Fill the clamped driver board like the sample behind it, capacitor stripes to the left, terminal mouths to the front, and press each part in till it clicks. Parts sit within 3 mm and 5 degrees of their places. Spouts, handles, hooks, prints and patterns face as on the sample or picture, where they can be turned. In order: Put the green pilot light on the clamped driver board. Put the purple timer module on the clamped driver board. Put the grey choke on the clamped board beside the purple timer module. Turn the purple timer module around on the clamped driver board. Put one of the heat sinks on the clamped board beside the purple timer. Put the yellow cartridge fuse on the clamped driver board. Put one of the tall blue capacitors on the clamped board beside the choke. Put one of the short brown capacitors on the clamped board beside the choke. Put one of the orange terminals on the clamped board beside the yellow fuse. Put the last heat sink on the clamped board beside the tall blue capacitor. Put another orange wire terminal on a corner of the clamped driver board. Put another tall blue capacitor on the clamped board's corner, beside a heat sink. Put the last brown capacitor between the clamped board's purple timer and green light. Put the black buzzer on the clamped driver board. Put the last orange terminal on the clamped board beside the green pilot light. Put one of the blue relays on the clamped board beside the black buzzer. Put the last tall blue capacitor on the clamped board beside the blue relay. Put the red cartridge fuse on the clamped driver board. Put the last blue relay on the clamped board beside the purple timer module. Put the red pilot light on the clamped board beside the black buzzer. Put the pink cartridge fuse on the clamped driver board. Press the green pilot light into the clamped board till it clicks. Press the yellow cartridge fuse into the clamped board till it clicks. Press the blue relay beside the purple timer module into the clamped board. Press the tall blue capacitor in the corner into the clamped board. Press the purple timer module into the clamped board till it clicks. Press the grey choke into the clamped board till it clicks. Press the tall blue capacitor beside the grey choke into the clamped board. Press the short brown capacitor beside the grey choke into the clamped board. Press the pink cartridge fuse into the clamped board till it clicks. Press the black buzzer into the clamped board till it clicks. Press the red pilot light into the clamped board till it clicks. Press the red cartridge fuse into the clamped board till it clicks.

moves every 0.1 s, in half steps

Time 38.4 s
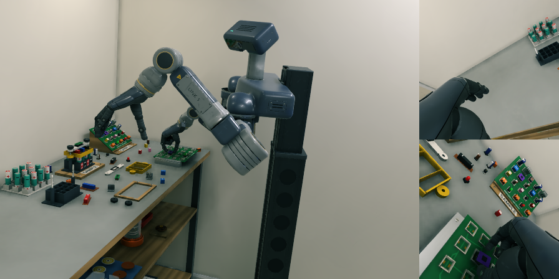C515 R469654750506598518403501524014t515526625i515568625m506544574r490540566l478539559e554647741 L450583544500600500600500496096t515512623i521394624m504394625r487393622l472396602e532582520

R503508501e488524468
Re495510484
hold
hold
hold
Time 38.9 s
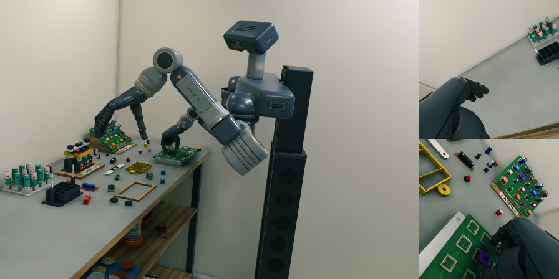C515 R469655750506598518403501524015t515526624i515568626m506543574r490540566l478539559e553650736 L451583544500600500600500496096t515512623i521394624m504394625r487393622l472396602e532582520

Rt500505500i500495500
R503502501e495506491
Rt500505500i500494500
Rt500504500i500494500
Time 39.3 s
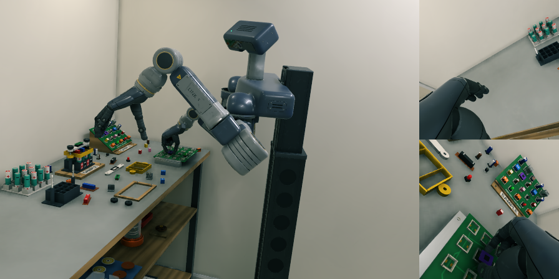C515 R469655750506598518403501524007t515531624i516562626m506543574r490540566l478539559e552651735 L450583544500600500600500496096t515512623i521394624m504394625r487393622l472396602e532582520

Rt500504500i500494500
R501498502t500502499i500497499
R500492500500496500500t500506498i501493497m500500498r500500499l500500499
R498486501500492500500t501511497i502490496m500500497r500500497l501500497
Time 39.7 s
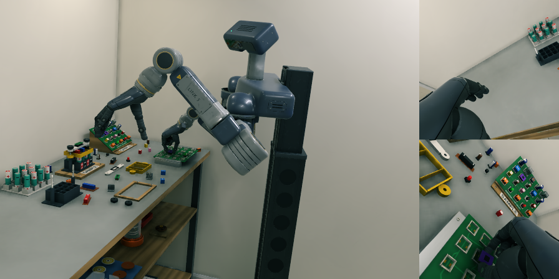C515 R468654750506598519402501522005t515531624i516560625m506543573r490540565l478539559e552651736 L450583544500600500600500496096t515512623i521394624m504394625r487393622l472396602e532582520

R493486500498478501500t501511497m500500497e487500505
R486492499498462501500t501512497m500500497r500500497l501501497e479510491
R477496497496446500500t501511497i501491497m500500497r500500497l501501497e471510494
R472500495496436500500m500500497e462504506
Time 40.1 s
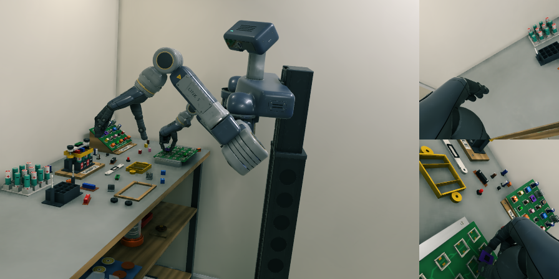C515 R464652749500599517401502490004t515532624i516560625m506544570r490540561l479540555e548651736 L450583544500600500600500496096t515512623i521394624m504394625r487393622l472396602e532582520

R470500496496430500500m500500497r500500497l500500498e466492525
R471500498496428500500
R475498501496428500500m500500497r500501497l500500498
R478498499495430499500e477454564
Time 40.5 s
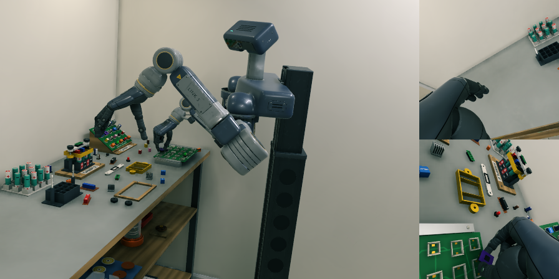C515 R457653748492599512420501440004t515532624i516559625m506544566r490541558l479540553e541647745 L450583544500600500600500496096t515512623i521394624m504394625r487393622l472396602e532582520

R483498498495430499500m500500497l500501498e472450563
R486500499496428498500e461452553
R490500499496428498500m500501498r500501499l500501499e453454543
R495498499498428497500e456446544
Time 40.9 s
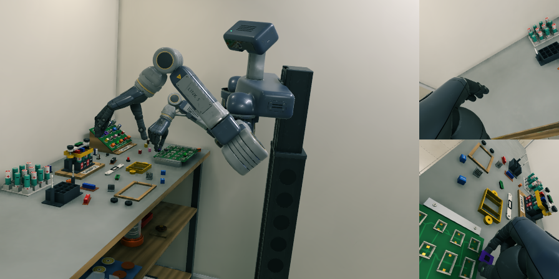C515 R454653748491599504462500407005t515532624i516560625m507544564r490542557l478541551e533636757 L450583544500600500600500496096t515512623i521394624m504394625r487393622l472396602e532582520

R500500500498428497500e463428552
R505500501498430497500r499501499l500501500e467416551
R511498503500430496500e466412545
R515498503500430496500e463414535
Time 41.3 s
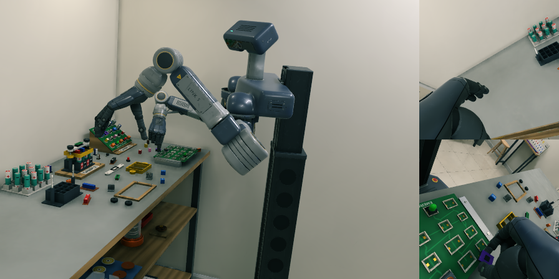C515 R455653748493600499515500401005t515532624i516560625m507545563r490542556l478542551e525619767 L451583544500600500600500496096t515512623i521394624m504394625r487393622l472396602e532582520

R519498505500430496500e460416526
R524500505501428497500e460418519
R527500503502428496500e463420512
R530498504502430496500e465420507
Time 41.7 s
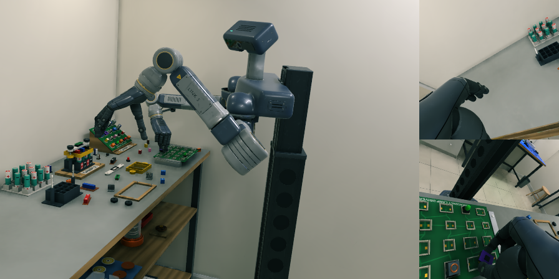C515 R461653748497600498564500423005t515532624i516560625m507545563r490543556l478542551e517601772 L450583544500600500600500496096t515512623i521394624m504394625r487393622l472396602e532582520

R533498504502430496500e469420502
R534498503503430498500e472420500
R532498502503438498500e478426494
R526500501502448499500e482442492
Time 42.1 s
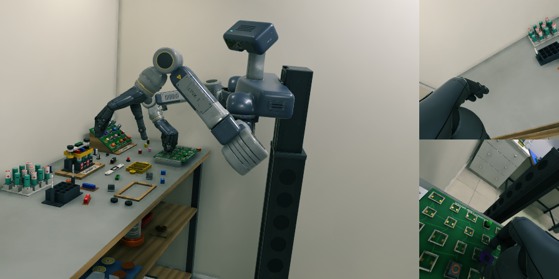C515 R467652749500600500592500462005t515532624i516560625m507545563r490543556l478542551e512584772 L450583544500600500600500496096t515512623i521394624m504394625r487393622l472396602e532582520

R517500502502466499500e486458492
R508500502502484499500e490476494
hold
hold
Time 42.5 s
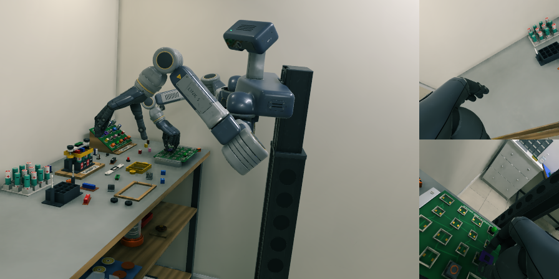C515 R469653750500600501596500473005t515532624i516560625m507545563r490543556l478542551e510578771 L450583544500600500600500496096t515512623i521394624m504394625r487393622l472396602e532582520

hold
hold
R503504498502502508500
R505510497506502515500
R506510499506502510500
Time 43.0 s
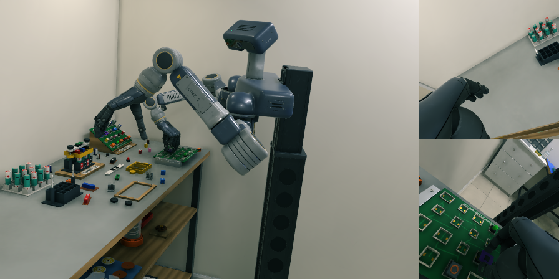C515 R469654749495600503596506472005t515532624i516560625m507545563r490543556l478542551e513578771 L450583544500600500600500496096t515512623i521394624m504394625r487393622l472396602e532582520

R504508500
R502508499
R500506500
hold
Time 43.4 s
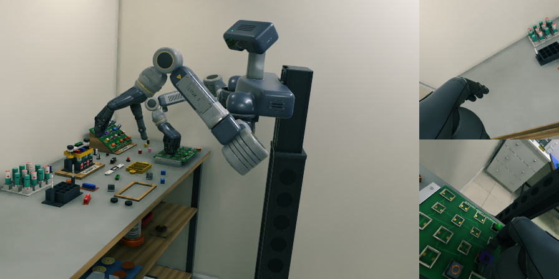C515 R469656749494600504596507472005t515532624i516560625m507545563r490543556l478542551e513579772 L450583544500600500600500496096t515512623i521394624m504394625r487393622l472396602e532582520

R503500501
hold
hold
Rt501509497i501494498
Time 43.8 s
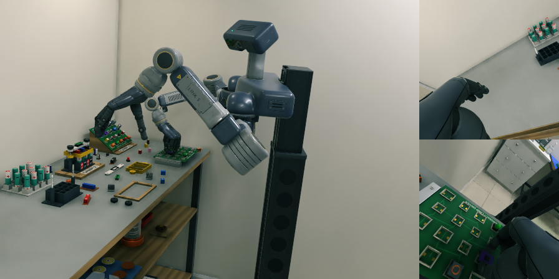C515 R469656749494600504596507472005t515532624i516560625m507545563r490543556l478542551e513579772 L450583544500600500600500496096t515512623i521394624m504394625r487393622l472396602e532582520

R502498499t500503499i500498499e499492498
Rt500499500i500501500
Rt500498500i500502500
Rt500497500i500503500
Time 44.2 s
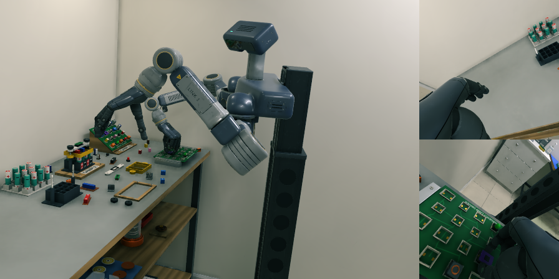C515 R469656749494600504596507472008t515530624i516561625m507545563r490543556l478542551e513578771 L450583544500600500600500496096t515512623i521394624m504394625r487393622l472396602e532582520

R503496501t500496500i500504500
R501488497t500497500m500500501r500500501l500500501
R497478490500504500500m500500502r500500503l501498503
R486476469500512500500i499502500m500498507r500499503l501497504
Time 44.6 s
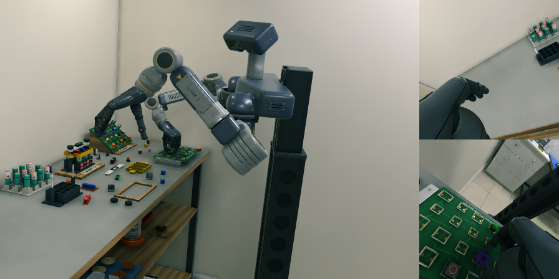C515 R469653748494600504595507471013t515527624i516565625m507545564r490542557l478541552e513577771 L450583544500600500600500496096t515512623i521394624m504394625r487393622l472396602e532582520

R476482442500520500500m500500505r500498506l500499504e471496489
R466490413499526498500m500500503r500499505l500499503e453504483
R457496393497532499500m500500502e440512477
R451500383497536499500m500500502r500500502l501500502e438520473
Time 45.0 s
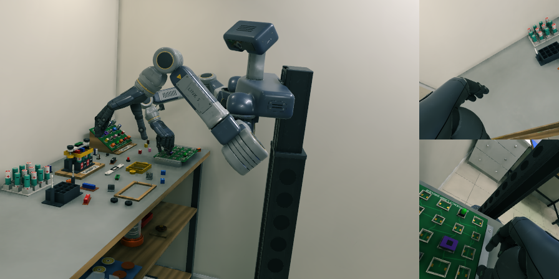C515 R461651731496600505588506453014t515527624i515567625m507544569r490541563l478539557e504578768 L450583544500600500600500496096t515512623i521394624m504394625r487393622l472396602e532582520

R451498380497536499500m500500502r500500502l501500502e434518466
R450498379497536499500m500500502e438520464
R450500379497536499500m500500502r500500502l500500502e440516461
R451500380497536499500m499500502e439516455
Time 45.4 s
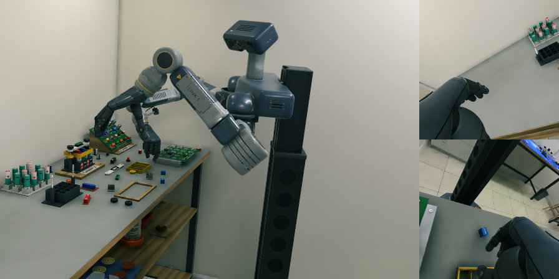C515 R450651704498600504572504431014t515527624i515567625m507543572r490541565l478539559e490581760 L450583544500600500600500496096t515512623i521394624m504394625r487393622l472396602e532582520

R451500380497536502500m499500502e440510449
R449500380497536502500e443512445
R449498380497536502500l501500500e445514442
R450498381497536502500e450506439
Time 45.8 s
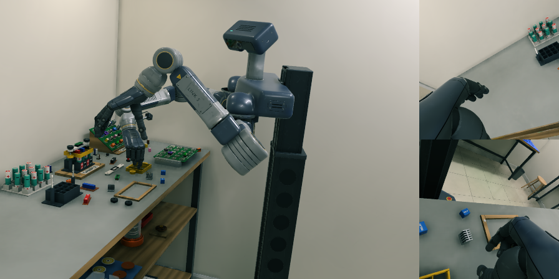C515 R439650678500600503551503414013t515527624i515567625m506543573r490541566l478539560e477584748 L450583544500600500600500496096t515512623i521394624m504394625r487393622l472396602e532582520

R451500380497536502500e451502431
R451500383497536502500e453508428
R452500389497536502500e461504428
R462502407497530502500e471502438
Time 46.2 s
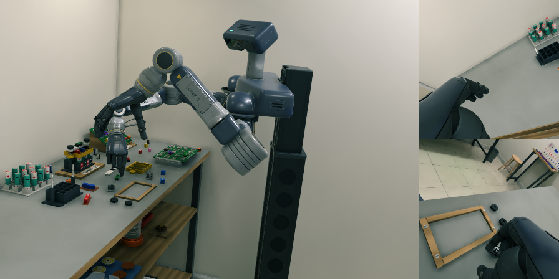C515 R429651652501600501527501404013t515527624i515567625m506543573r490541566l479539560e467584732 L450584544500600500600500496096t515512623i521394624m504394625r487393622l472396602e532582520

R470504429498524504500
R481510460498516504500
R491518484
R497512499
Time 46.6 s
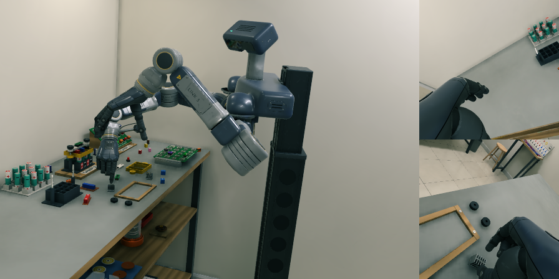C515 R424653641500600500515500401013t515527624i515567625m506543573r490541566l479539560e464586725 L450583544500600500600500496096t515512623i521394624m504394625r487393622l472396602e532582520

R501504502
hold
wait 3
R502498503
R503498505500502500500
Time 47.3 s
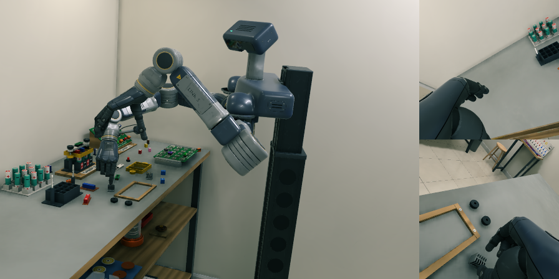C515 R424654641500600500515500401013t515527624i515567625m506543573r490541566l479539560e464586725 L450583544500600500600500496096t515512623i521394624m504394625r487393622l472396602e532582520

hold
R501498502500500500500
hold
R503500501
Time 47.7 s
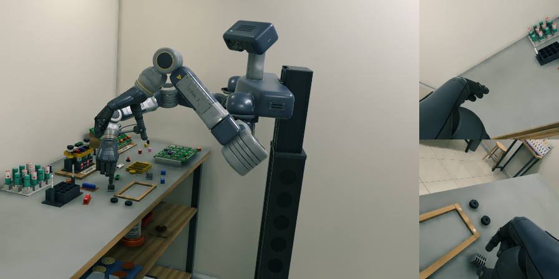C515 R424653641500600500515500401013t515527624i515567625m506543573r490541566l479539560e464586725 L450583544500600500600500496096t515512623i521394624m504394625r487393622l472396602e532582520

R503508501
R502516499
R502518499
R503518501
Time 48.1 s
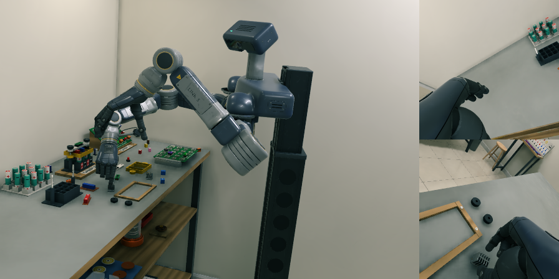C515 R424657641500600500515500401013t515527624i515567625m506543573r490541566l479539560e464588724 L450583544500600500600500496096t515512623i521394624m504394625r487393622l472396602e532582520

R501516502
R501510502e500498496
Re498496497
hold
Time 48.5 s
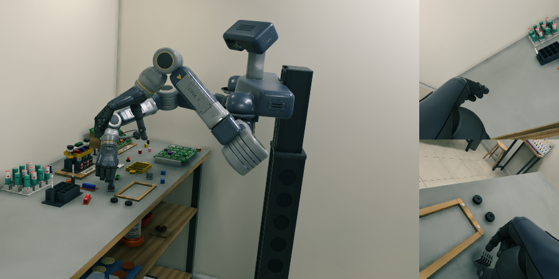C515 R424659641500600500515500401013t515527624i515567625m506543573r490541566l479539560e464588724 L451584544500600500600500496096t515512623i521394624m504394625r487393622l472396602e532582520

R504500502
hold
hold
hold
Re499514498
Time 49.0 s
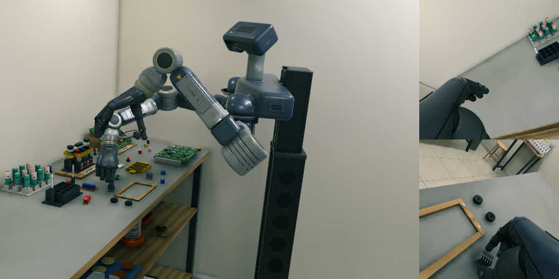C515 R424659641500600500515500401013t515527624i515567625m506543573r490541566l479539560e464589724 L450583544500600500600500496096t515512623i521394624m504394625r487393622l472396602e532582520

Re505536504
Re507552505
Re507556500
Re508558498
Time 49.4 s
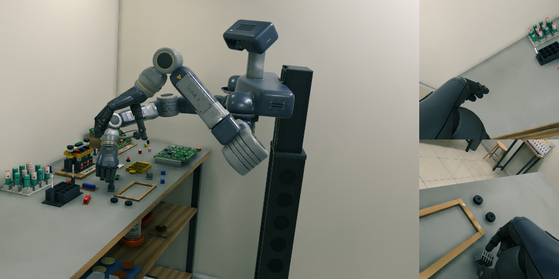C515 R424659641500600500515500401013t515527624i515567625m506543573r490541566l479539560e465598725 L451584544500600500600500496096t515512623i521394624m504394625r487393622l472396602e532582520

Re510558494
R503498501e510554490
Re512554484
Re513556479
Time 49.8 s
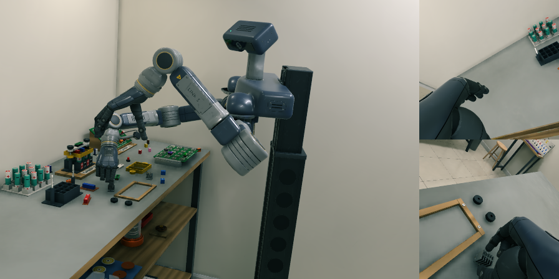C515 R424659641500600500515500401013t515527624i515567625m506543573r490541566l479539560e468610724 L450583544500600500600500496096t515512623i521394624m504394625r487393622l472396602e532582520

Re513554474
Re513550471
Re514548469
Re513542467
